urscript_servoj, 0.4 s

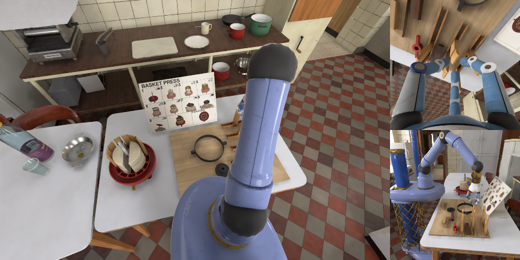R joints 20 37 -13 94 10 50 -38, 493 -248 195, 0 0 -100, 100 0 0, 26, tips 0 -21 146, 18 10 147, -18 10 146. Torso joints 578. Base. Head -13 54. Camera 11 134 832, 57 -13 -81, -22 -97 0
servoj([0.3545, 0.6453, -0.2309, 1.6399, 0.1821, 0.8801, -0.6612])
rq_move(209)
set_thumb([0.000, -0.021, 0.146])
set_index([0.018, 0.010, 0.147])
set_middle([-0.018, 0.010, 0.146])
set_torso([0.578])
set_base([0.000, 0.000, 0.0000])
set_head([-0.2254, 0.9476])

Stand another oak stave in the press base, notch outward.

servoj([0.3584, 0.6628, -0.2278, 1.6446, 0.1862, 0.8512, -0.6634])
rq_move(208)
set_middle([-0.019, 0.010, 0.146])
set_base([0.000, 0.000, -0.0001])
